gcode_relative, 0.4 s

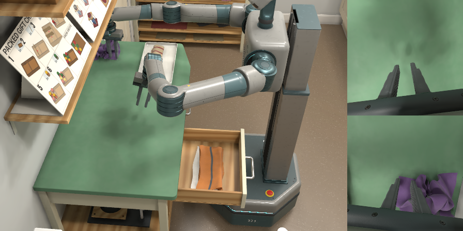R 835 -281 819, 0 0 -100, 99 -13 0, 28. L 605 160 860, 26 0 -97, 97 0 26, 30. Base. Camera 298 1636 2195, 8 -72 -69, -100 -9 -2

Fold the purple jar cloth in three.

T1 G91 G1 X1.5 Y1.2 Z-0.9 A0.0 B0.1 C-1.9 S27.9
